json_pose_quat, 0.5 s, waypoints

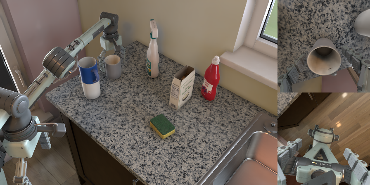R 332 28 1142, 0 0 -100, 0 -100 0, 116. L 414 705 943, 0 0 -100, -75 -66 0, 101. Camera 615 -332 1781, -5 72 -70, 100 7 0
{"right": {"position": [0.332, 0.028, 1.142], "rotation": [0.001, -1.000, 0.000, -0.001], "gripper": 0.116}, "left": {"position": [0.414, 0.705, 0.943], "rotation": [0.000, 0.911, -0.412, -0.001], "gripper": 0.101}}

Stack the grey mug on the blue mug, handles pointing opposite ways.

{"left": {"position": [0.414, 0.705, 0.925], "rotation": [-0.001, 0.911, -0.412, 0.000], "gripper": 0.061}}
